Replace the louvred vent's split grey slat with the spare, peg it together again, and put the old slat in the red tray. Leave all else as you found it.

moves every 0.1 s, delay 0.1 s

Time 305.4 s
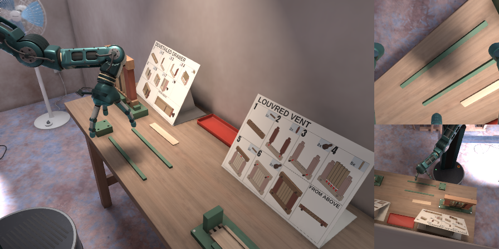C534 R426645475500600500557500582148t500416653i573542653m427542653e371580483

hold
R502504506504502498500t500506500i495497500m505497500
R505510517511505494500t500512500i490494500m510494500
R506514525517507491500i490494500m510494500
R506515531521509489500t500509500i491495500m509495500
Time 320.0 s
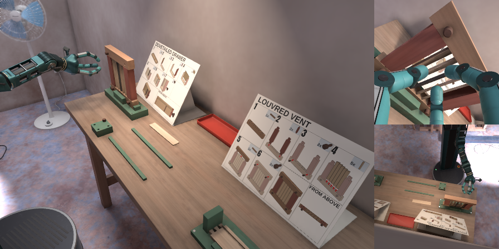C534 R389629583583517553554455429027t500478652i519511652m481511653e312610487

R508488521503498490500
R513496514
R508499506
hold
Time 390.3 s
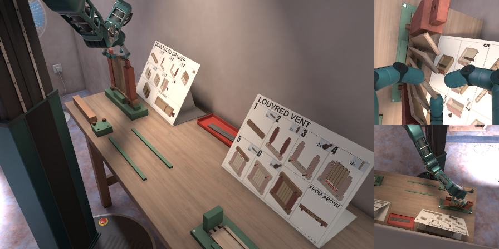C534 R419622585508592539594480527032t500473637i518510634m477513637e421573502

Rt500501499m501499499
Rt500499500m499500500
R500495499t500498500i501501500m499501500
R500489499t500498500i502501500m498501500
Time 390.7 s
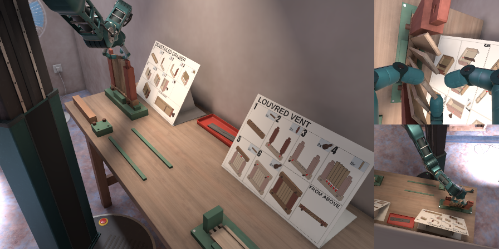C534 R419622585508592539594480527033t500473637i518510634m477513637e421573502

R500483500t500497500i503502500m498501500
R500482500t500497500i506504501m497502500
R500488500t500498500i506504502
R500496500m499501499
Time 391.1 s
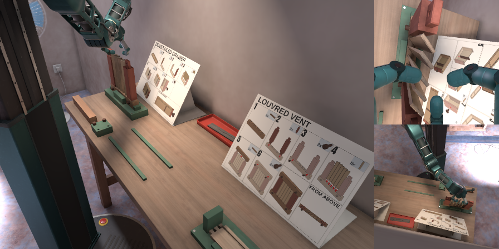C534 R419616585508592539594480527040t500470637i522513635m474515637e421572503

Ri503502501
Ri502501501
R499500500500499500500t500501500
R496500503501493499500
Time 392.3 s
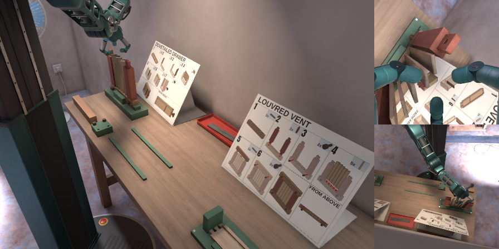C534 R412617590493588547570471566044t500470637i526515636m474515636e421566509

R493506506502484498500
R495510504501490499500
R498512501
R500512499
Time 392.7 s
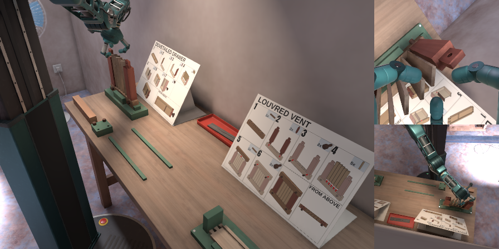C534 R410620593485587547555468577044t500470637i526515636m474515636e420560513

R500509499
R500504498
R500501497
R499500496
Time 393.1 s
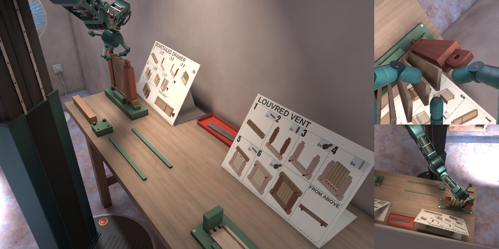C534 R410623592485587547555468577044t500470637i526515636m474515636e420560513

R499500496
R500498499
R500496501
R500491502
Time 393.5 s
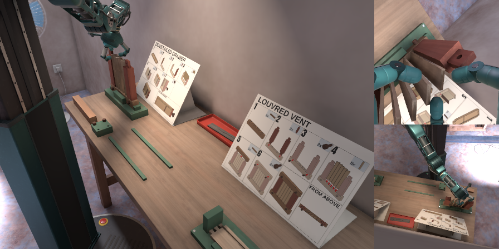C534 R409622591486587547556468577044t500470637i526515636m474515636e420562512

R500487501
R500482500
R500480500
R500487500
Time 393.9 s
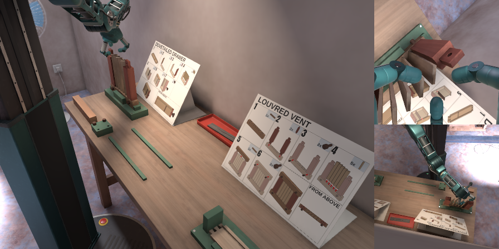C534 R409616592486587547556468577044t500470637i526515636m474515636e420562512

R500495500
hold
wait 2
Rt500494506i506503506m495503506
Rt500482512i520512515m480511515
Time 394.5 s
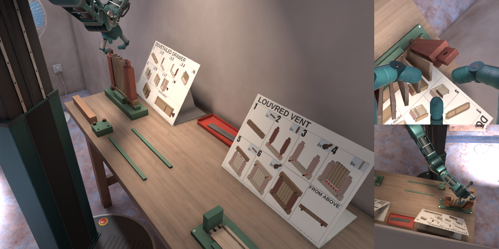C534 R409614592486587547556468577044t500470637i526515637m474515637e420561512

Rt500463516i532518516m469518516
Rt500454510i537521510m463521510
hold
Rt500480499i517510499m482510499
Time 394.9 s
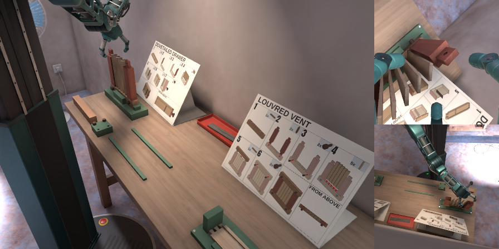C534 R409614592486587547556468577112t500435654i556532654m445532654e420561512

hold
hold
hold
R500498496507504499500t500510500i496498500m504498500
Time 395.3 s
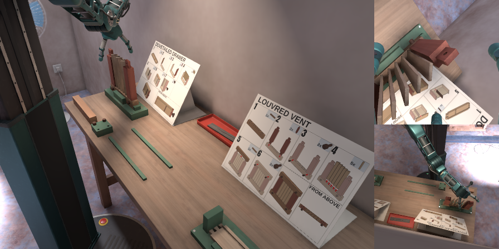C534 R409614592486587547556468577148t500415653i573542653m427542653e420561512

R500496491513508498500t500513500i491495500m509495500
R500493482515511498500t500511499i490494500m510494500
R501486473516511498500t500507499i491495499m509495499
R501484464515511498500t500505500i491495500m509495500
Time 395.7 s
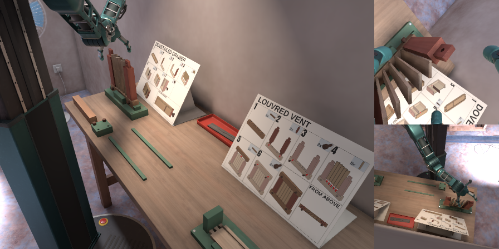C534 R410612589493580560562456566132t500427653i565537653m435538653e418574502

R499487457512511498500t500505500i490494500m510494500
R497492453509512499500t500505500i490494500m511494500
R494499450505512500500t500506500i490494500m510494500
R492505452500513502500t500507500i490494500m510494500
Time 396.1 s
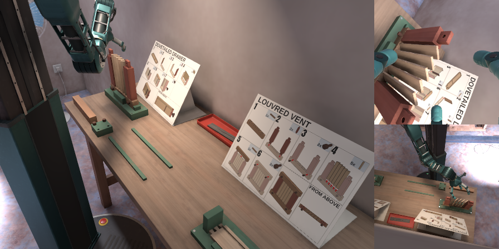C534 R410606572505568574569444546110t500434653i553531653m446531653e415589480

R490516461494514506500t500508500i490494500m510494500
R490527473489515510500t500508500i490494500m510494500
R493536489485515513500t500509500i490494500m510494500
R495540501485514514500t500509500i496497500m504497500
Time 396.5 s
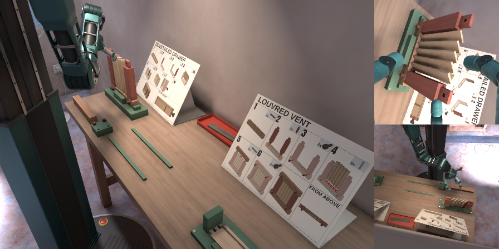C534 R406612555514573567581453534086t500443653i542524653m458524653e412595466

R493538511486514513500t500509500i496498500m504498500
R490532513488513510500t500511500
R492518509493508506500t500502499i495497499m505497499
Rt500504499i491495498m509495498
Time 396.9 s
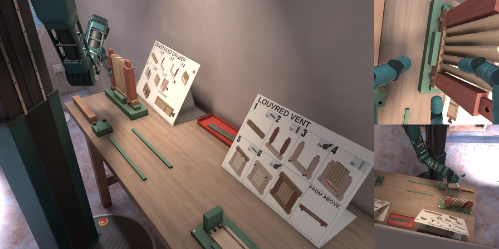C534 R403628558512587548594475523070t500454653i536521653m464521653e412593471

Rt500503500i499500500m501500500
Rt500505500i498499500m502499500
Ri504503501m496502501
Rt500501500
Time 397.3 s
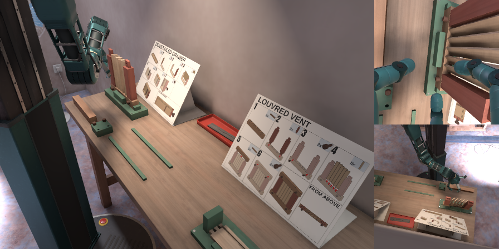C534 R402630558511588546595477521060t500459652i532518652m468518652e412593472

B496500503
Rm498501500 B486500512
B472499524
R495500501 B459499535
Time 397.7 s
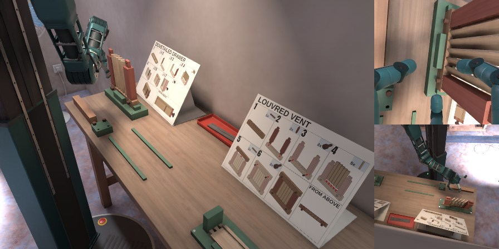C534 R399630559510588546595477522063t500460652i534520652m466520652e410593473

B449498543
B441497550
B437497554
B435497553
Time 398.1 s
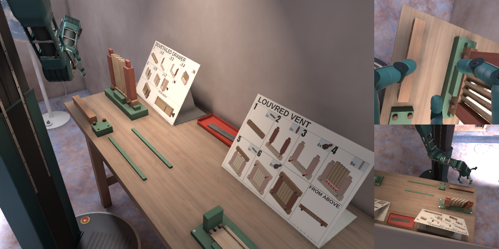C534 R365630563505588547591477534064t500460652i534520652m465520652e387593479

B438497551
B444498547
R501500499 B454498539
B465499530
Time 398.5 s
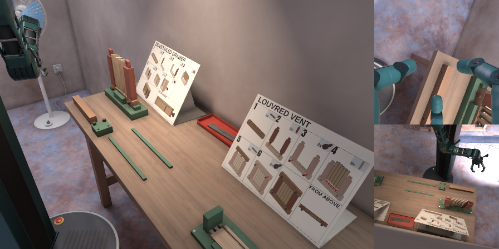C534 R322630562498588547585477547064t500460652i534520652m465520652e357593483

B479499518
R506499500
hold
hold
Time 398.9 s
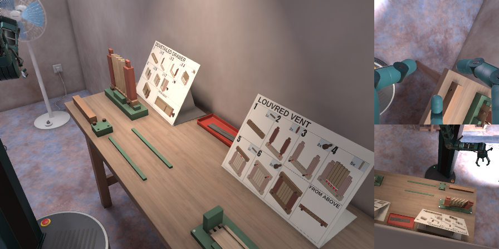C534 R305630560496588547582476552064t500460652i534520652m465520652e345593483

R501500500
hold
hold
hold
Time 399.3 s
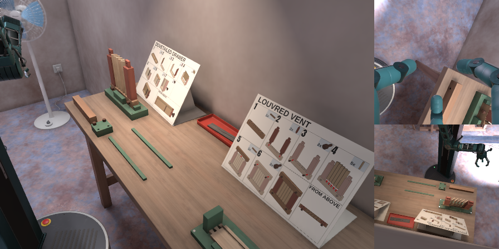C534 R307630560495588547582477552064t500460652i534520652m465520652e346593483

hold
hold
hold
R510504501498510503500
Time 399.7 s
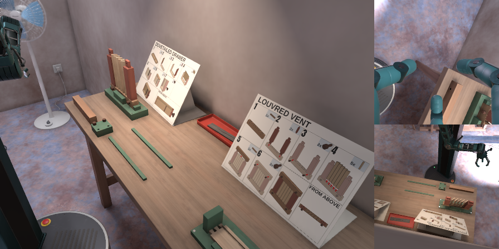C534 R307630560495588547582477552064t500460652i534520652m465520652e346593483

R520508502496520505500
R526510503495525506500
R528510504496525506500
R528511503496525506500
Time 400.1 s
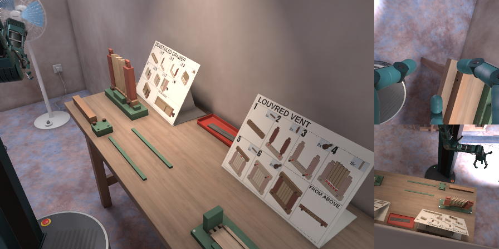C534 R314633561500590543593484533064t500460652i534520652m465520652e348594480

R527511503495526505500
R527511503495526505500
R527511503496526505500
R527511503496526505500
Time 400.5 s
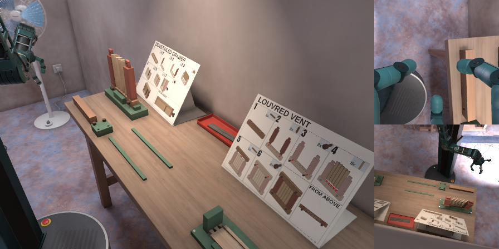C534 R326637562507593535600493497064t500460652i534520652m465520652e351595478

R528511503496525505500
R528511503496525505500
R528511502496526505500
R528511502495526505500
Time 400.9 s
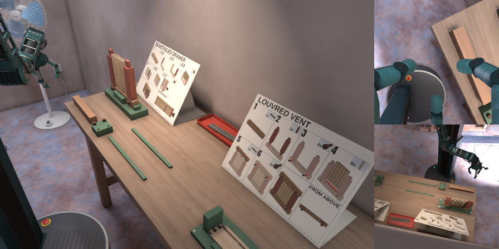C534 R338642563511596526592500461064t500460652i534520652m465520652e353595476

R528511502496525505500
R528511502496525505500
R529512501496526505500
R529512501497526505500
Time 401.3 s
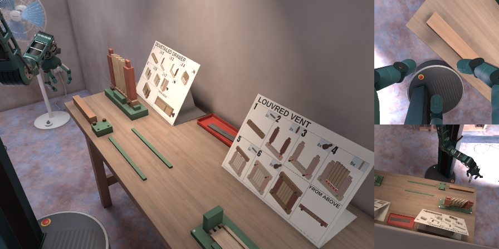C534 R349647563511598514571502430064t500460652i534520652m465520652e356595477

R529512501497526505500
R529512501496525505500
R529513501496525505500
R528515500497525505500
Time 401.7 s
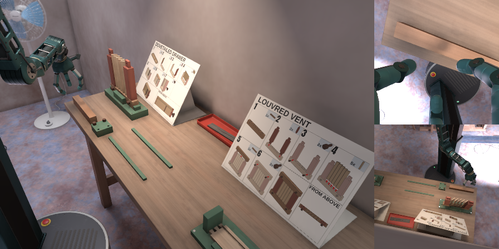C534 R361652564507600505540502408064t500460652i534520652m465520652e358595479

R526518499497523505500
R518522499498515503500
R509523500500507501500
R502515499
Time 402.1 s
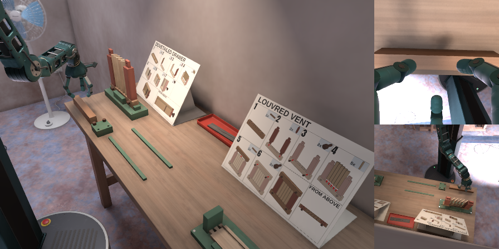C534 R372660563500600500509500400064t500460652i534520652m465520652e361594482

R500505500
hold
hold
R500510499
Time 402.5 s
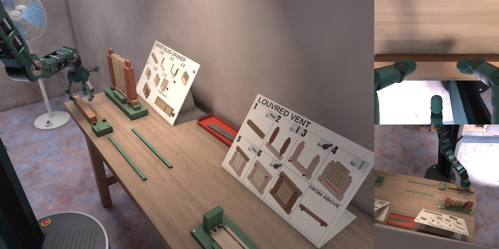C534 R372664563500600500508500400064t500460652i534520652m465520652e361593482

R501520499
R501524499
R500521500500500500500
R500518500
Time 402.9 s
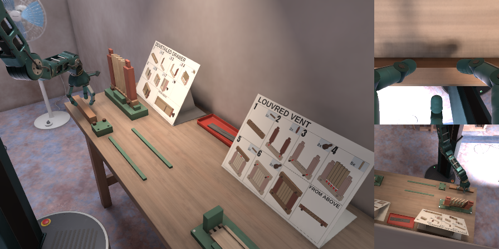C534 R372670563500600500508500400064t500460652i534520652m465520652e361593484

R500515500
R500511500
R500509499
hold
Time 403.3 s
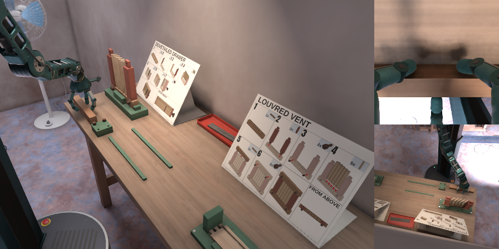C534 R372677563500600500508500400064t500460652i534520652m465520652e362592487

hold
R500500500
Rt500505500i495497500m505497500
Rt500511500i490494500m509495500
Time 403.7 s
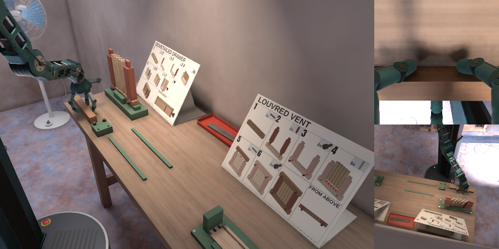C534 R372678563500600500508500400064t500460652i534520652m465520652e362592487

Rt500511500i490494500m510494500
Ri494496500
Rt500503499i496497498m504497498
Rt500505498i492496497m508496497
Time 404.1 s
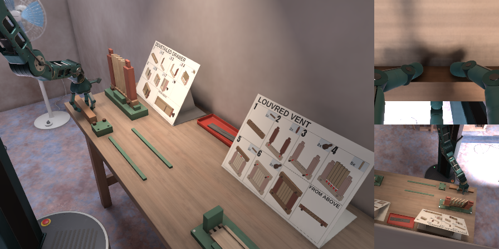C534 R372678563500600500508500400044t500470652i526515653m473516653e362591487

Rt500507497i490494495m511494495
Rm510494496
Ri493496497
hold
hold
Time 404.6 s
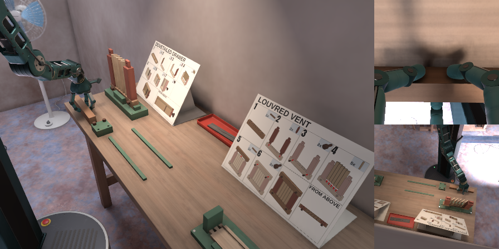C534 R372678563500600500508500400039t500474651i522512650m473516652e362591487

R500493500
R500485501
R501475503
R502467506
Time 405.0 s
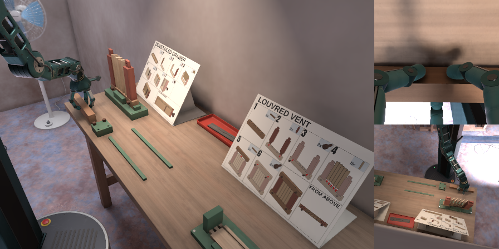C534 R372675563500600500508500400038t500474651i521512650m473516652e362592486

R504459514500499500500
R506455520499497500500
R508453525499497500500
R510453526499497500500
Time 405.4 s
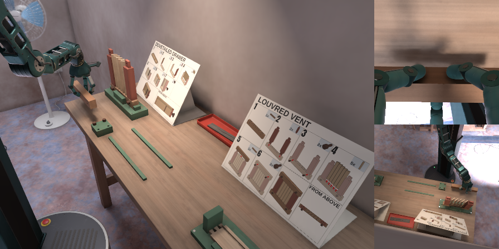C534 R374657569500600500511500401038t500474651i521512650m473516652e362592487

R512454527499497500500
R517456526500497500500
R527464523500499501500
R536469519501501501500
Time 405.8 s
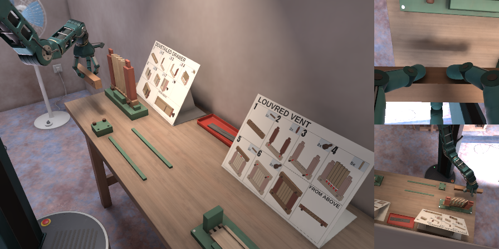C534 R380639580500600500514500401038t500474651i521512650m473516652e366586498

R536466509501502500500
R531458499500503500500
R527454492500503500500
R527454491500503499500
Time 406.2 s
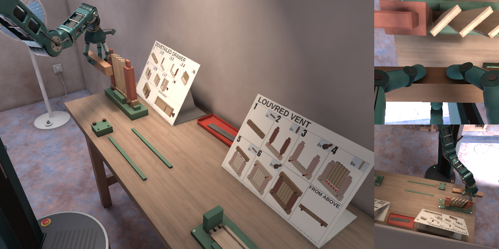C534 R395624583500600500511500401038t500474651i521512650m473516652e373580504

R531459494499502500500
R536464499
R538473503498501501500
R535482506
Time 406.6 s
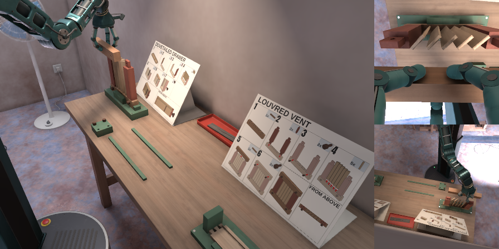C534 R408607581500600500509500400038t500474651i521512650m473516652e381575508

R526493505
R517502503500500501500
R509508501
R503509500
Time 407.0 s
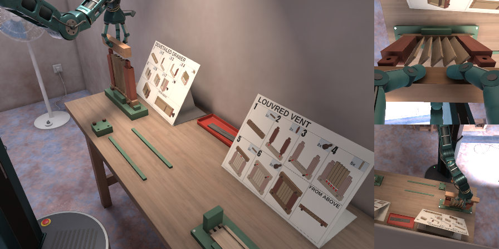C534 R418606583498600498508498400038t500474651i521512650m473516652e388567512

hold
R500502500
hold
hold
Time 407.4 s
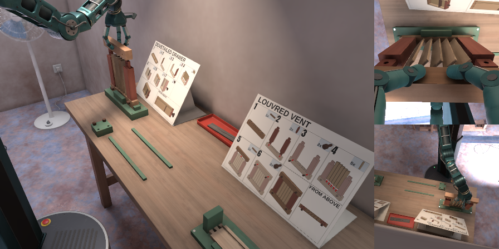C534 R419608583498600499508499400038t500474651i521512650m473516652e389568511

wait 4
R500498499
hold
hold
hold
R500501500
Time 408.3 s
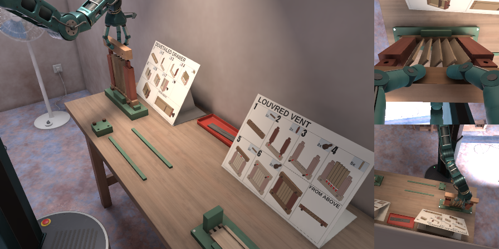C534 R419608583498600499508499400038t500474651i521512650m473516652e389568511

R500503501
R501504501
R501504501500499501500
R501505500
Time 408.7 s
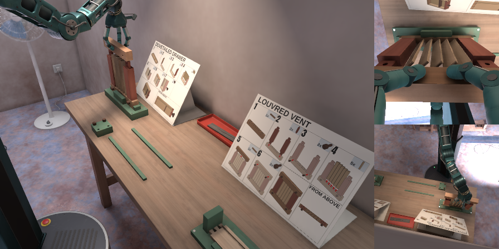C534 R419609583498600498508499400038t500474651i521512650m473516652e389568511

R501505500
R501505500
R500505500
R500505500
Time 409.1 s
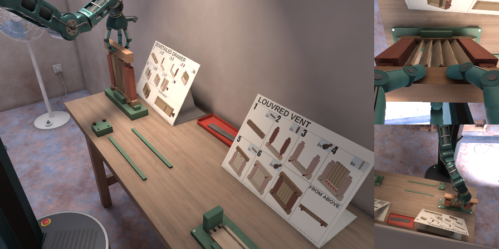C534 R419612583497600498509499400038t500474651i521512650m473516652e389567511

R499505500
R500505499
R500505499
R500505499
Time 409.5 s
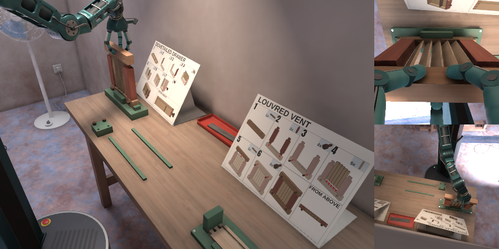C534 R419614583497600498509499400038t500474651i521512650m473516652e389568511

R499505500
R500506500
R500506500
R500505499
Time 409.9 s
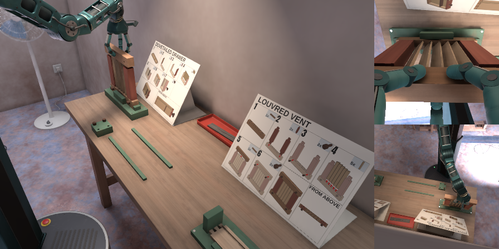C534 R419617584497600498509499400038t500474651i521512650m473516652e389568511

R500504499
R500504500
R500504500
R499503500
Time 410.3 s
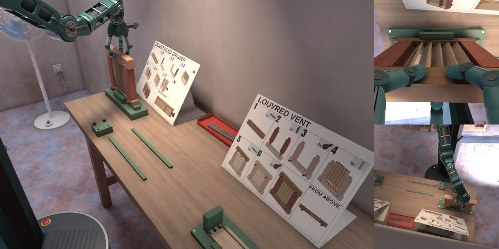C534 R419619583497600498509499400038t500474650i521512650m473516652e389569510

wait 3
R500502500
Rt500499500i498499499m508495497
Rt500494501i505503501m502499499
Rt500490502i510506502m497502500
